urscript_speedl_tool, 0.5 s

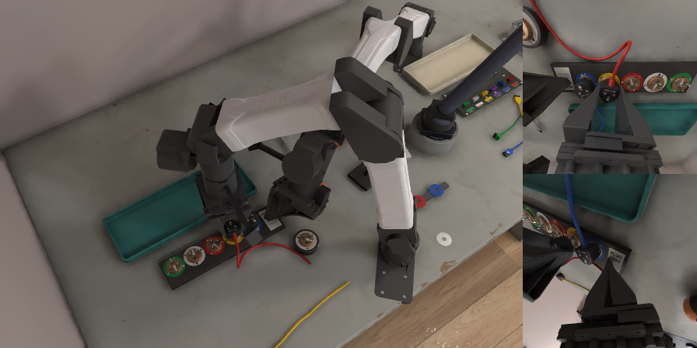R 15 843 485, -30 86 -42, 50 51 70, 0. L -52 820 438, 4 100 -1, -94 4 -33, 30. Camera 864, 0 82 57, 100 0 0

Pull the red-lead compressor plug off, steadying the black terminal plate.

speedl(in_tool([0.000, 0.000, 0.000, 0.00, 0.00, 0.00]), a=5) # right
rq_move(255) # right
speedl(in_tool([0.001, -0.004, -0.005, -0.03, -0.01, -0.01]), a=5) # left
rq_move(188) # left
